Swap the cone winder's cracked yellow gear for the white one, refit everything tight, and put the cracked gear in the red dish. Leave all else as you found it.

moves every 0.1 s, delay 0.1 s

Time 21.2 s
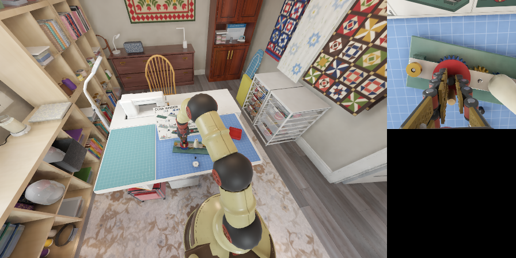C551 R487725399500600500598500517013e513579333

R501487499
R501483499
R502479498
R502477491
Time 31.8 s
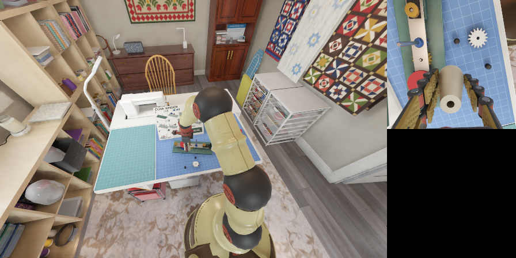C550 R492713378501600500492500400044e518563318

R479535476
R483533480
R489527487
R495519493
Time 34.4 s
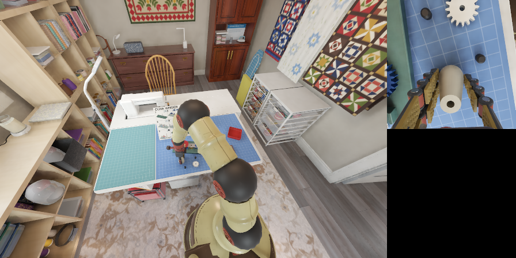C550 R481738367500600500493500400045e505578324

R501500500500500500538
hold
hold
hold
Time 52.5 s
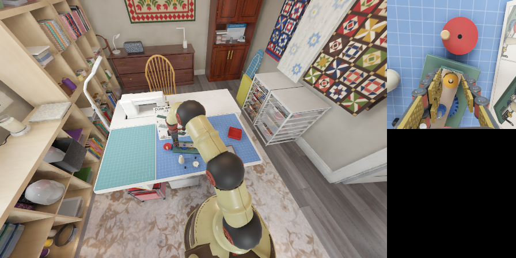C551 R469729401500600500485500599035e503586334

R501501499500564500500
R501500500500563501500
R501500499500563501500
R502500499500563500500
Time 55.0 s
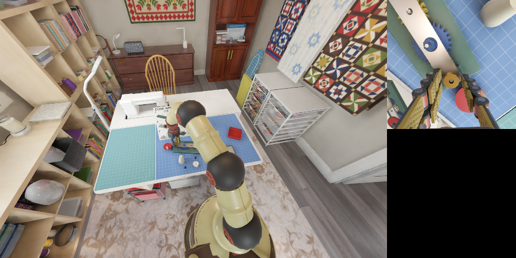C550 R469729400499600500446500416035e504586334

hold
hold
hold
hold
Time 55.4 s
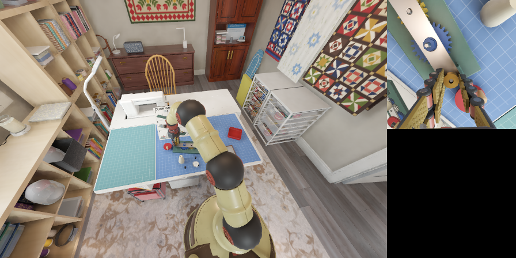C550 R469729400499600500446500416026e503586334

R501500500500488500493
R501500500500468500504
R501500500500451500500
R502500500500442500500
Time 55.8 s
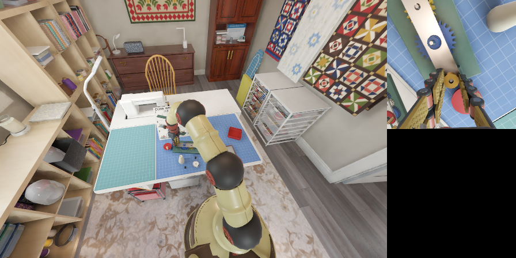C550 R469729400499600500464500407025e503586335

R502500500500438500500
R502500500500437500500
R502500500500437500500
R501500500500437500500
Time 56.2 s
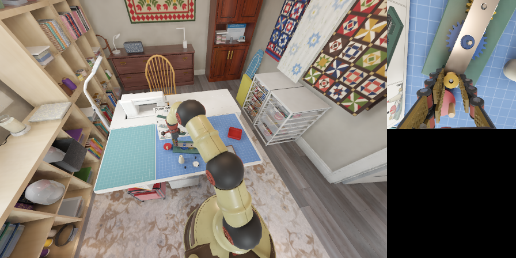C550 R469729400500600500546500411025e504586335

R501500500500437500500
R501500500500437500500
R501500500500436500500
R501500500500436500500
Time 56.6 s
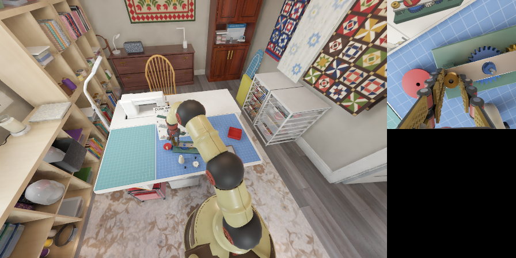C550 R469729401500600500598500480025e503586335

R501500500500437500500
R501500500500437500500
R501500500500437501500
R501500500500437501500
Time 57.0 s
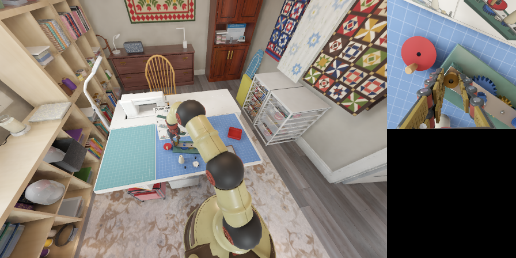C550 R469729401500600500577500564025e503586335

R501500500500437500500
R501500500500437500500
R501500500501437500500
R501500500501436500500
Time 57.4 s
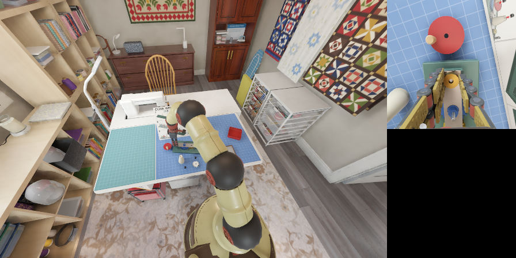C550 R469729401500600500498500600025e503586335

R501500500501436500500
R501500499500437500500
R501500499500439500500
R501500499500442500500
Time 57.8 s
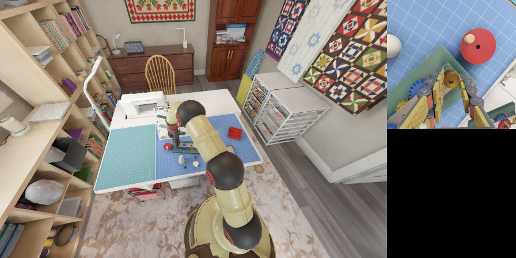C550 R469729401500600500421500561025e503586335

R501500499500456500500
R501500500500478500500
hold
hold
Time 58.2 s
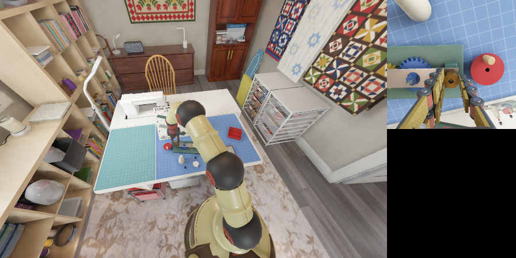C550 R469729401500600500400500505025e503586334

R501500500501500501514
R501500500501500501510
Re497500505
R501500499500500500500
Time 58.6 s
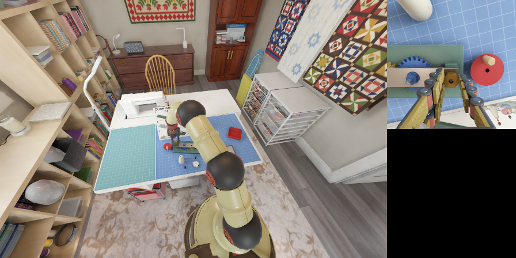C550 R469729401499600500400499504026e503586334

hold
R501500499
R501500499500504500500
R501500500500521500500
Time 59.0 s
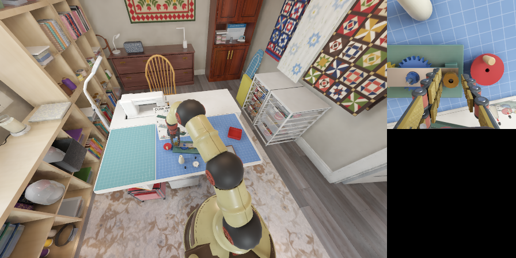C551 R469729401500600500400500504035e503586334

R501500500500541500500
R501500500500555500500
R501501499500561500500
R501500499500563500500
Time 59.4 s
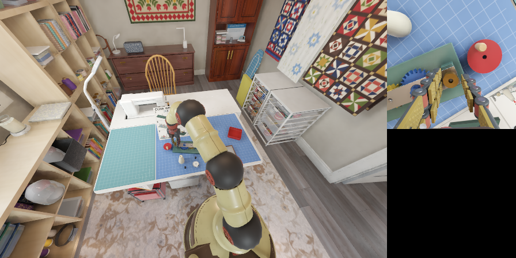C551 R469729401500600500414500550035e503586335

R502500500500563500500
R502500500500563500500
R502501499500563500500
R501500499500563500500
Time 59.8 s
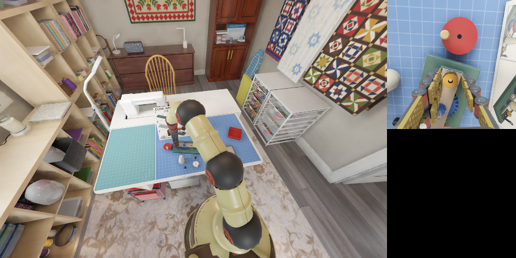C550 R469729401500600500485500599035e503586335

R501500499500563500500
R501500499500563500500
R502501499500563500500
R502500499500563500500
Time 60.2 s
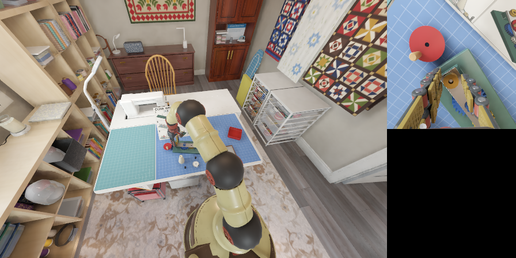C551 R469729401500600500568500574035e503586335

R502500499500564500500
R501500498500564500500
R501501498500563500500
R501500499500563500500
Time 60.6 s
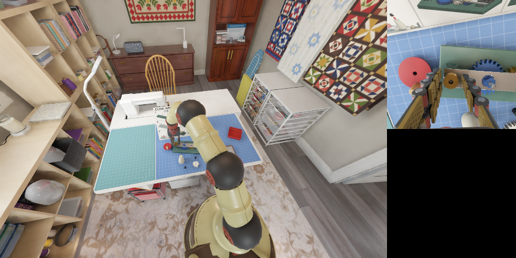C551 R469729401500600500600500493035e503586334

R501500499500563500500
R501500499501563500500
R501501499501563500500
R500500499500563501500
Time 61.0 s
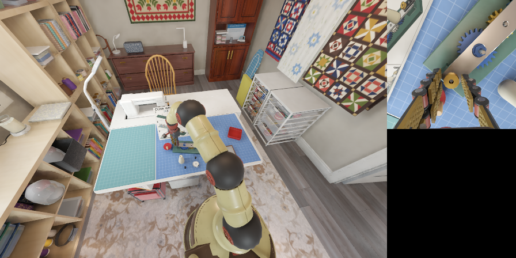C551 R469729400500600500557500418035e503586334

R500500499500562501500
R501500499500559500500
R501500499500553500500
R501500500500533500500
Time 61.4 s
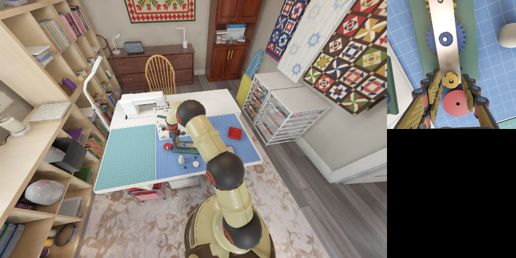C551 R469729400500600500474500404035e503586334

R501500500500513500500
hold
hold
hold
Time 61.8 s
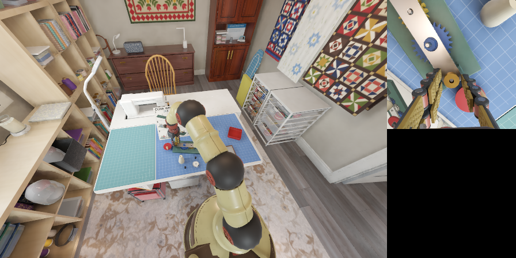C551 R469729401500600500446500416035e503586334

hold
R501501498
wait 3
R501500499500500500486
hold
hold
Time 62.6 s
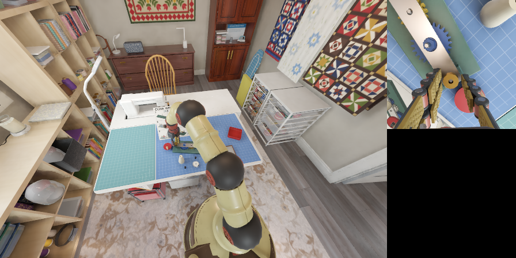C551 R469729400500600500447500415035e503586334

hold
hold
R501500499
hold
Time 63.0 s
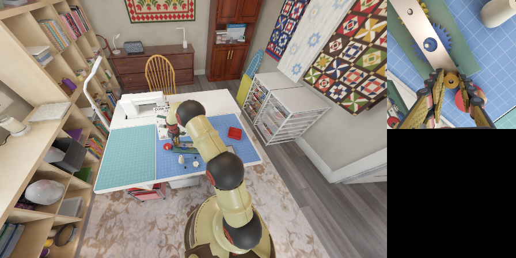C551 R469729400500600500447500415026e503586334

R501500499500500500493
R501500499500497501504
R501500499500479501500
R501500499500459500500
R501500499500445500500
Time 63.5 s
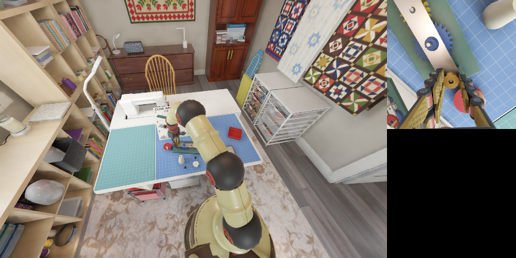C551 R469729400499600500456500410025e503586334

R501500499500439500500
R501500499500437500500
R501500499500437500500
R501500499500437500500
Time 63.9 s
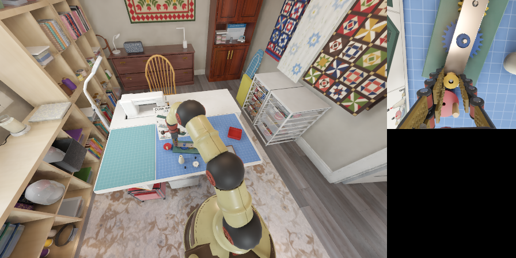C551 R469729400500600500536500407025e503586334

R501500499500437500500
R501500499500437500500
R501500499500437500500
R501500499500437500500
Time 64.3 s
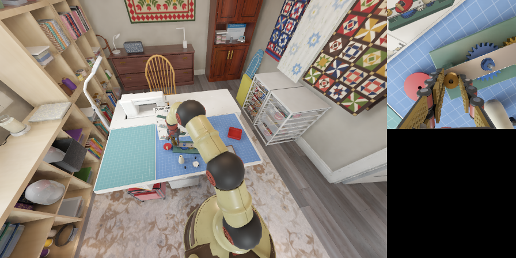C551 R469729400500600500595500470025e503586334

R501500499500436500500
R501500499500436500500
R501500499500437500500
R501500499500437500500
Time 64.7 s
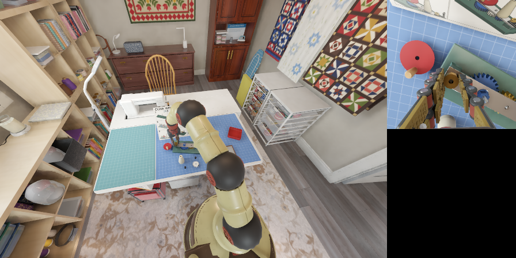C551 R469729400500600500583500556025e504586334

R501500499500437500500
R501500499500437500500
R501500499500437500500
R501500499500437500500
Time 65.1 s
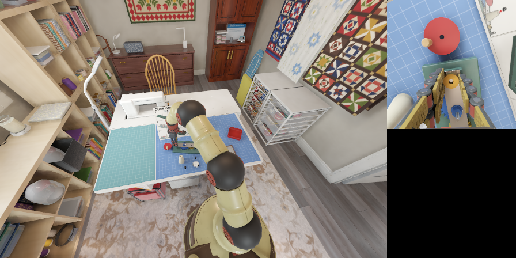C551 R469729401499600500509500600025e504586334

R501500499500437500500
R501500499500436500500
R501500499500437500500
R501500499501440500500
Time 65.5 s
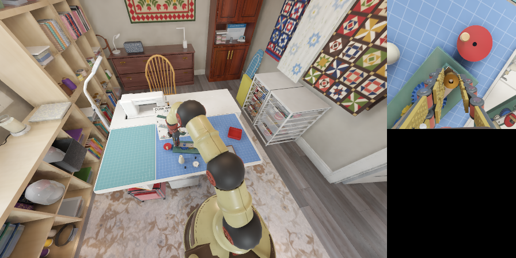C551 R469729401499600500428500569025e504586334

R501500499501447500500
R501500499500467500500
R501500499500487500500
hold
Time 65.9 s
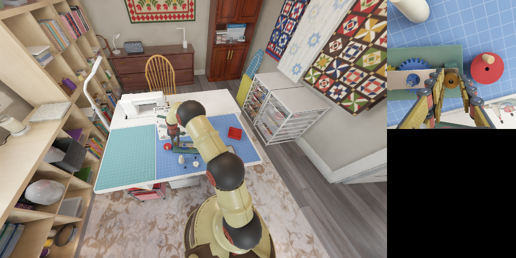C550 R469729400500600500400500506025e504586334

hold
R501500499500500500515
R501500499500500500510
hold
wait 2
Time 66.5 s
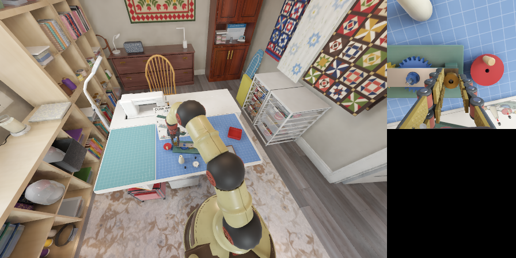C551 R469729400500600500400500504026e503586334

hold
R501500500500504500500
R501500500500521500500
R502500500500541500500
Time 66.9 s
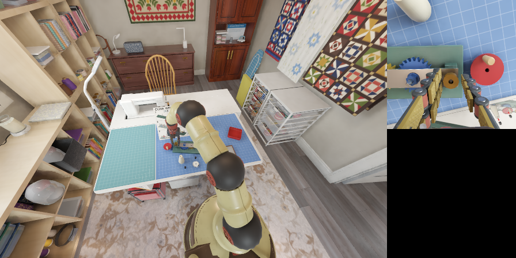C550 R469729400500600500400500508035e503586334

R502500499500555500500
R501500499500561500500
R501500500500563500500
R501500500500563500500
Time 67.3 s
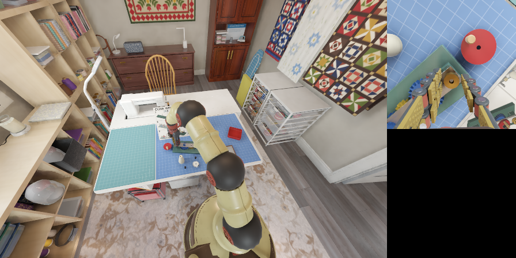C550 R469728400500600500435500576035e503586334

R502500500500563500500
R502500499500563500500
R502501499500563500500
R501501499500563500500
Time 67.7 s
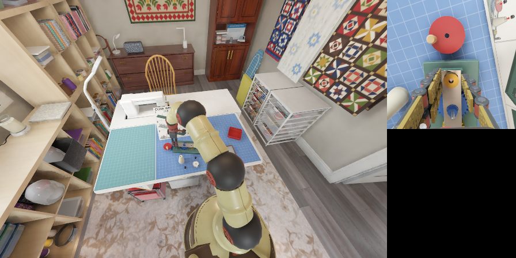C551 R469728401500600500518500598035e504586334

R501500499500563500500
R501500499500563500500
R501500499500563500500
R501500499500563500500
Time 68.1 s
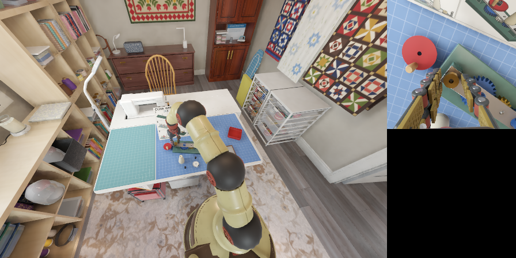C550 R469729400500600500588500547035e504586334

R501500499500563500500
R501500499500564500500
R501500499500564500500
R501500499500563500500
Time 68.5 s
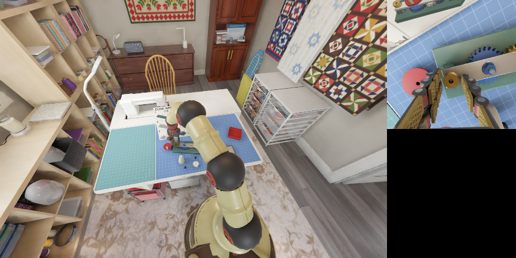C551 R469729400500600500592500460035e504586334

R501500499500563500500
R501500499501563500500
R501500499501563500500
R501500499500562500500
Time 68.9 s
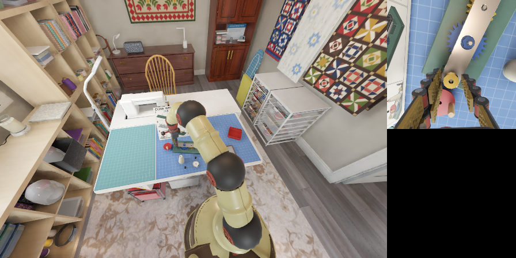C551 R469729400500600500527500404035e504586334

R500500499500559501500
R500500500500553501500
R501500499500533500500
R501500500500513500500
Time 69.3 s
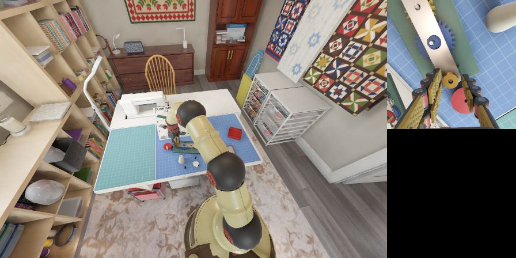C551 R469728400499600500450499413035e504586334

hold
hold
R502500499500500500486
hold
hold
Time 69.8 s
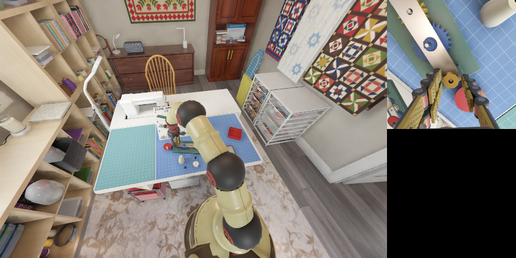C551 R469728400500600500446499416035e504586334

hold
hold
hold
hold
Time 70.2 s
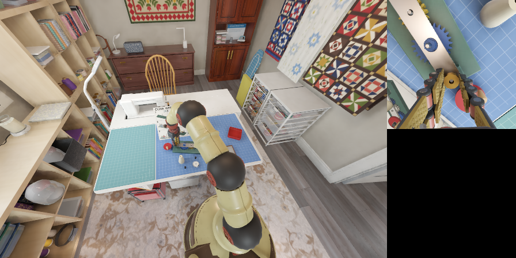C551 R469728400500600500446500416026e504586334

hold
R500500499500496500493
R500500499500479500504
R501500499500459500500
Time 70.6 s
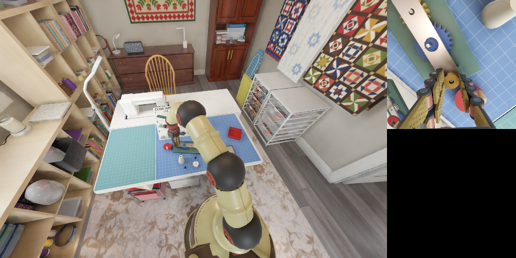C551 R469728400500600500450500413025e504586334

R501500498500445500500
R501500498500439500500
R501500498500437500500
R501500498500436501500
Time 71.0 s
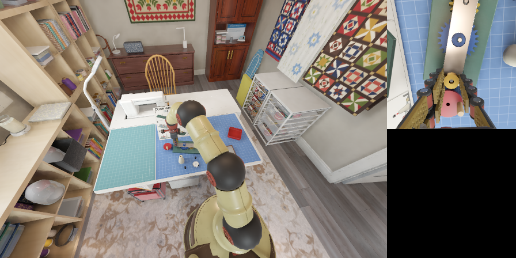C551 R469728400500600500525500403025e504586333

R501500498500436501500
R501500498500436500500
R501500498500436500500
R502500498500437500500
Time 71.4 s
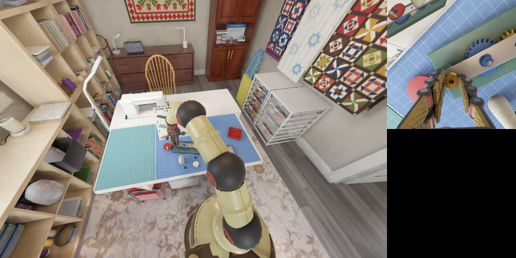C551 R469728400500600500591500459025e504586333

R502500499500437500500
R502500499500437500500
R502500499500436500500
R502500499500436500500
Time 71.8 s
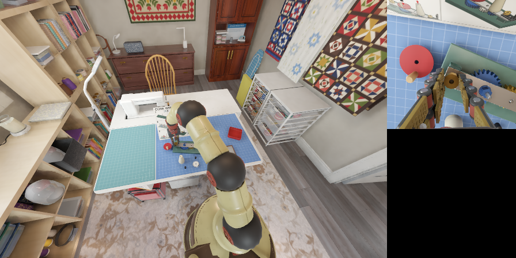C551 R469728400500600500589500545025e504586333

R502500499500437500500
R502500499500437500500
R502500499500437500500
R502500499500436500500
